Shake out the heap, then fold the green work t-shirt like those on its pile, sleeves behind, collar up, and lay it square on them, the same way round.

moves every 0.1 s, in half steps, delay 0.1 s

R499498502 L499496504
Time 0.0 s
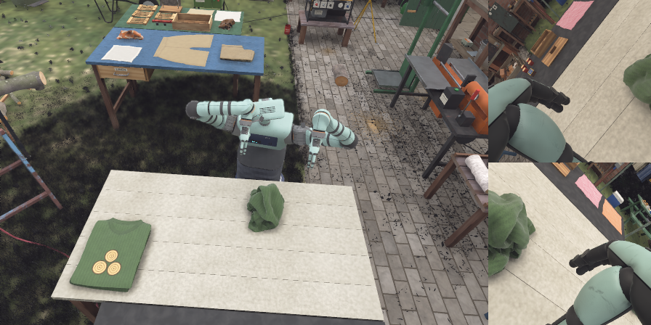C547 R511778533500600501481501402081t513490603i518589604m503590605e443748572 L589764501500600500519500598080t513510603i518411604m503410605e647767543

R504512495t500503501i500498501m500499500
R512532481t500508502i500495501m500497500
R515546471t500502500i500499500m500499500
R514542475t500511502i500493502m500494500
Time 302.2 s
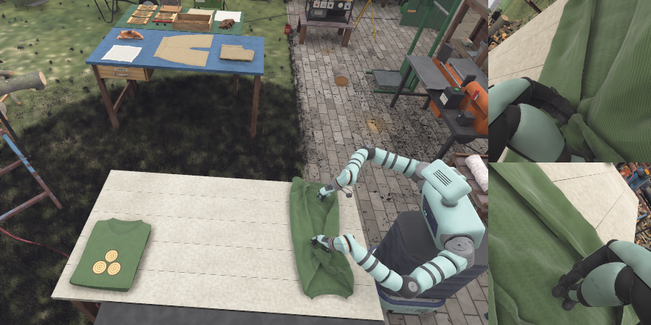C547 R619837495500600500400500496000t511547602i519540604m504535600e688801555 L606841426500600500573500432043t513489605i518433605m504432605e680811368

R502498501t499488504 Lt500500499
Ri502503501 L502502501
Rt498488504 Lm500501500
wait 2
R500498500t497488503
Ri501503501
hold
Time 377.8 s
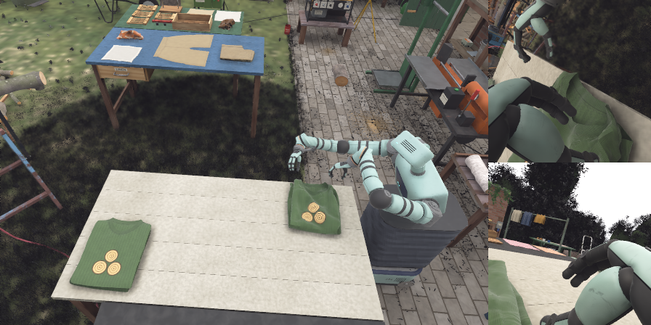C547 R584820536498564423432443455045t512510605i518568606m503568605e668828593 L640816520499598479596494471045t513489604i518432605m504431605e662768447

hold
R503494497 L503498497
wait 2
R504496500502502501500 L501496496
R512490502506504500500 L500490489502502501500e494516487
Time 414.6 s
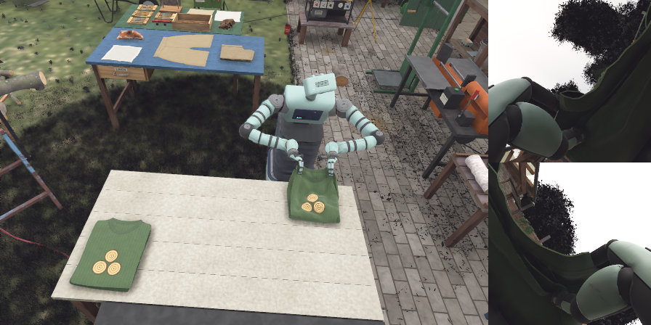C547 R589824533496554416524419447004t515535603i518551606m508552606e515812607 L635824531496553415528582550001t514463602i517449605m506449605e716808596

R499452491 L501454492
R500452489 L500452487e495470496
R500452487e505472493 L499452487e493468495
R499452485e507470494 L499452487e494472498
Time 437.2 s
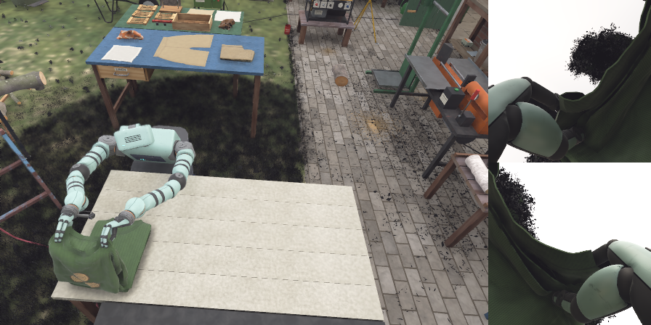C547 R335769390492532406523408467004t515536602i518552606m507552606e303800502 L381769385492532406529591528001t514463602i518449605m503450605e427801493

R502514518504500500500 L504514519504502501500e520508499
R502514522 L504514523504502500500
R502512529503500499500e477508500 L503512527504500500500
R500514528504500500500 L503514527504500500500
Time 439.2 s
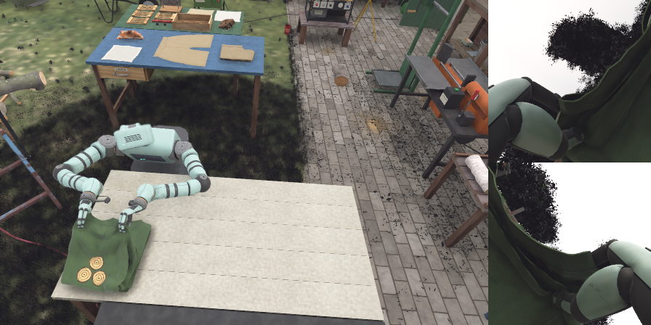C547 R338791419492550414521416450004t515535603i518551606m507552606e277808508 L384791415492549413530584545001t514463602i518449605m503450605e457810499

R501522530505500498500 L501524530506500500500
R502524529507500498500 L504526529505500498500m502515493
R502526529506500500500 L504524529505500498500
R502526529506500500500e490508505 L502524529506500500500
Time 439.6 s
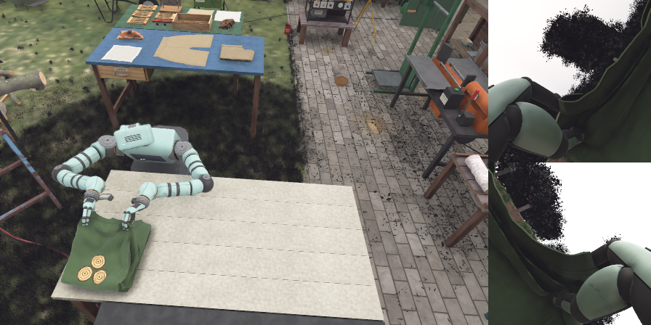C547 R339797425493553416521418446004t515535603i518551606m507551606e274811509 L385797421492553416531582548001t514463602i518449605m505450605e461812500

R502524529506500500500 L503524527506500500500
R502524529506500500500 L503524527507500498500
R503524527506500500500 L503526527507500498500e507506503
R503526525506500500500 L501524526506500500500e509506504
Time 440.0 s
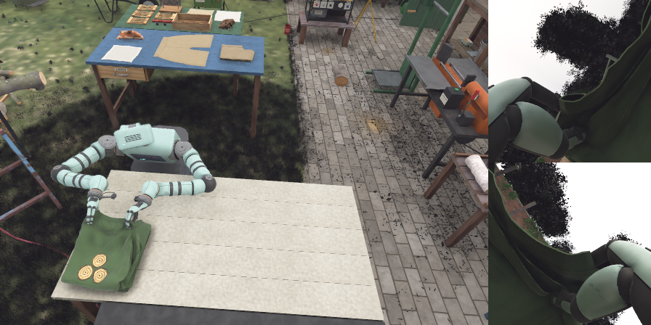C547 R340804431492557418521421443004t515535603i518551606m507551606e271813510 L386804427492557418531579552001t515463602i519450605m508450606e464814502

R502526524505500498500 L502524524506500500500e509510504
R502522524505500498500 L502524524504500500500e507508505
R502524524506500500500 L502524522504500500500
R502524522506500500500 L502524522507500498500
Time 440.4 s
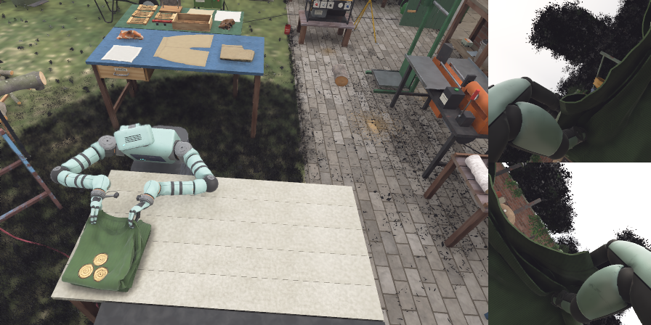C547 R340810436493560421520423440004t515535603i518551606m507551606e270816511 L386810432492560420531577555001t515464602i519450605m508450606e466816503

R502526518507500498500 L501526520507500498500
R502526518506500500500 L500526517506500500500
R502524518506500500500e497506501 L500524517506500500500
R502522518506500500500 L502522518507500498500
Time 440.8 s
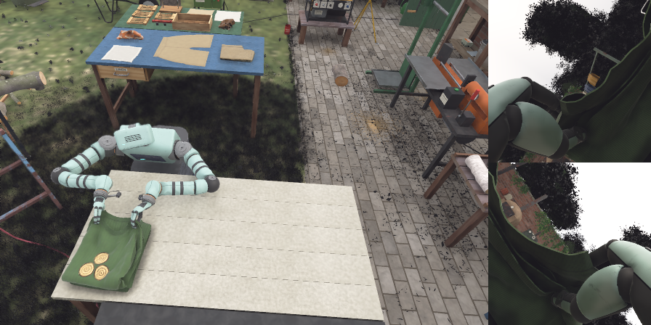C547 R340816439493564423520425436004t515534603i518551606m507551606e269818511 L386816435493563423531575559001t515464602i518450605m508450606e468817504

R500520517506500500500 L503522516507500498500
R501522515507500498500 L501522515504500500500
R501520513 L499520515504500500500
R501518513504500500500 L500518513504500500500
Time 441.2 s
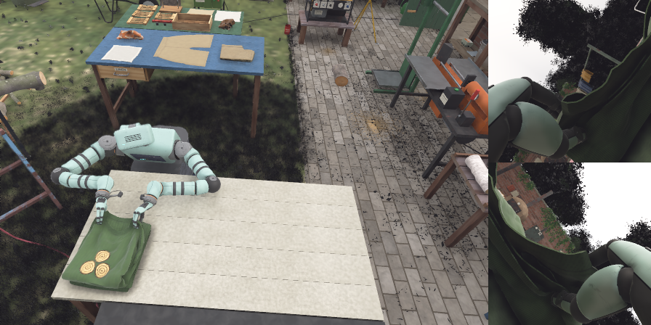C547 R341822443494568427520429433004t515534603i518551606m507551606e268820512 L387822439493567426532572562001t515464602i518450605m508450605e469819505

R501518513 L501518513504500500500
R502518511 L502516511
R500516511502500501500 L501516509
R501514509504500500500 L501514509503500499500e500504500
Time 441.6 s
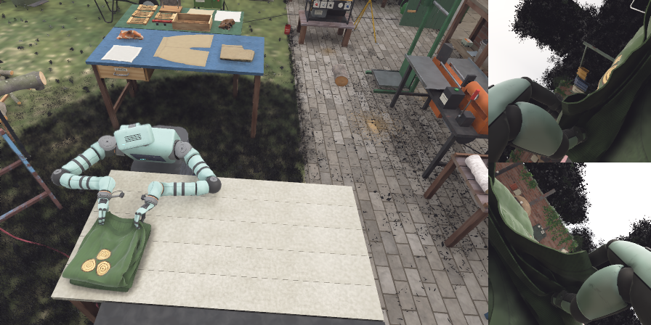C547 R341826445494569428520430432004t515534603i518551606m507551606e267822512 L387826441493569428532570564001t515464603i518450605m508450605e470821505

R501512509 L501512509e500502500
R501510509 L501510509502500501500e500506500
R500510506502500501500 L500508506e498506499
R500508504 L500506504
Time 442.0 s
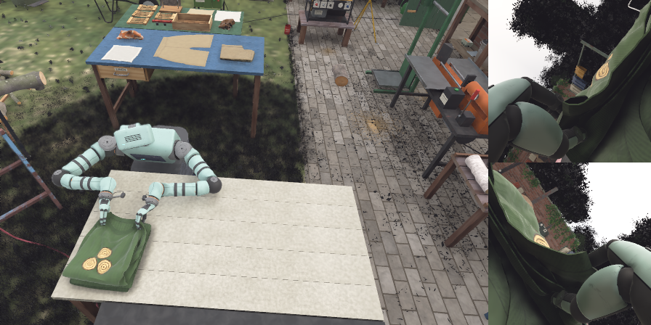C547 R341830447494570429519431430004t515534603i518551606m507551606e267824512 L387830442493570429532569565001t515464603i518450605m508450605e471822506

R500502504 L500504504503500499500
hold
hold
L499496502
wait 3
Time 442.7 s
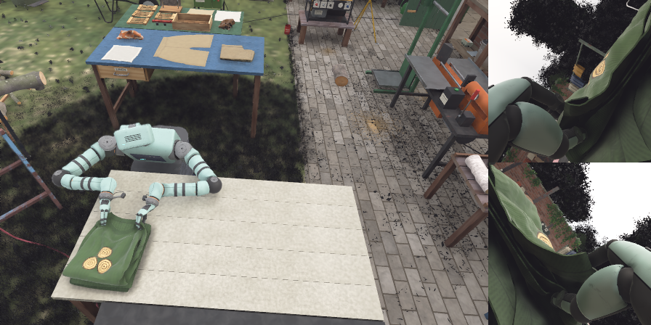C547 R341831447494570429520431430004t515534603i518551606m507551606e267825512 L387832443493571430532568566001t515464603i518450605m508450605e471822506

hold
R501498498 L498498499
R501498496 L499498497
L499498497
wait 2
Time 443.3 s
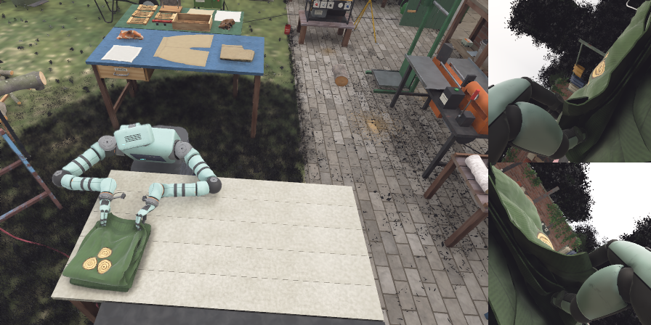C547 R342831446494571429520431430004t515534603i518551606m507551606e267825512 L387832442493571430532568566001t515464603i518450605m508450605e471822506

R499498502
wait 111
R499500504 L500498506500498500500
R498502506503498499500 L498500510
R496504505503496499500 L498502510500496500500
R496504505 L496502509
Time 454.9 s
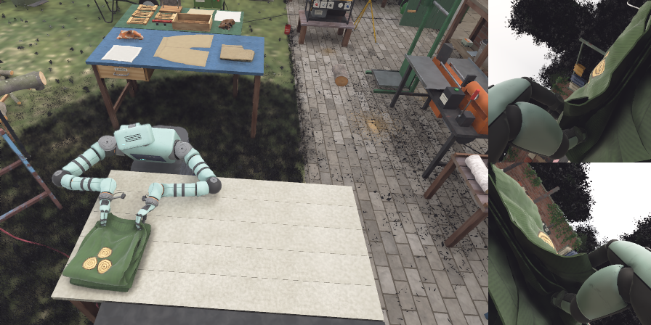C547 R341832447494571430520432429004t515534603i518551606m507551606e267825512 L387832443494571430532568566001t515464603i518450605m508450605e470823505

R498504506502498501500 L496502511503498499500
R498502506502498501500t504534478i498472485m497484492e495494502 L498502510503496499500
Rt502527485i498477489m497487493 Lt502475486i498521490m496512494
Rt499509496i499490496m498495497 L499496504t499493497i499509497m496505498
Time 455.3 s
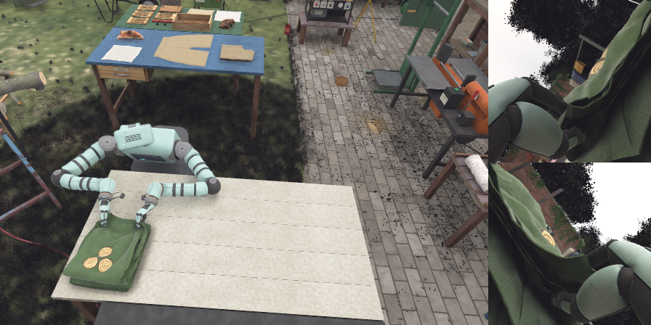C547 R341833447496572430521433429004t515534603i518551606m506550606e265824513 L387833444496571430530568567001t515464603i518450605m508450605e469824505

R499496502502500501500t499496501i499499499m500500499 L499494502502500501500t498506502i499500500m497500500
R499494502t498494501i499500500m500501500 L501494503t498508502i500499500m499499500
Rt498492501i500503500m500504500 L501494503t498511501i500496500m499495499
R499494502501500498500i500502500m500503500 L499494502t498507500i500498500m499498499
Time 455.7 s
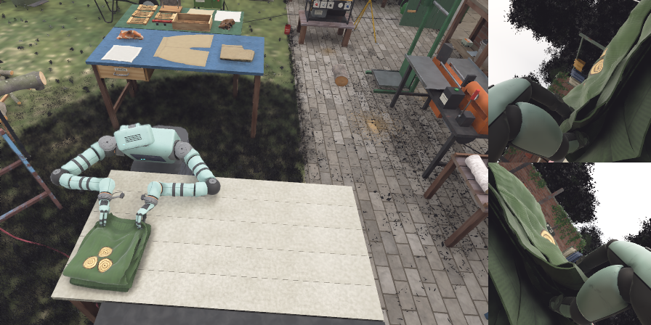C547 R340833447496572431521433429008t514530604i518551605m504551605e265824513 L387833445496572431530567568005t514468604i518450605m504450606e469823504

Rt499492500i500505499m500505500 L499494502t499509500i500494500m500494500
R501494503502500501500t500497500i500503499m500502500 L499494502t500502500i500498500m500498500
R501494503t500496500i500505500m500505500 L499494502502500501500t500504500i500494500m500494500
R501494503t500499500i500503500m500502500 L499494502t501501500i500498500m500498500
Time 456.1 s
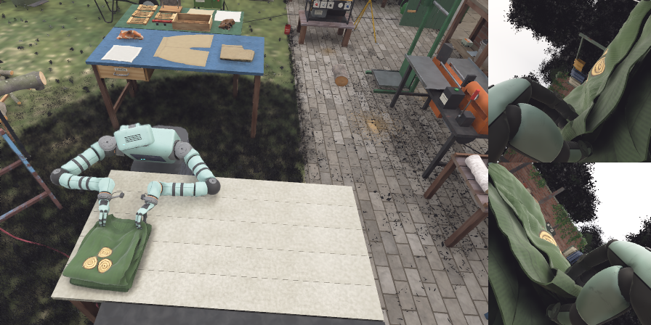C547 R340833447496573431521434428020t512522605i518555605m504555605e265823513 L387832445496572431530567568019t512477605i518445605m503445605e469823504

R499494502t500495500i500505501m500506500 L501494503t500505500i500494500m500494500
R499494502t500498500i500502500m500502500 L501494503501500498500t500502500i500498500m500498500
R499494502503500499500t500494500i500506500m500506500 L499494502t500507500i500494500m500494500
R501494503t500498500i500501500m500501500 L499494502t500502500i500499500m500498500
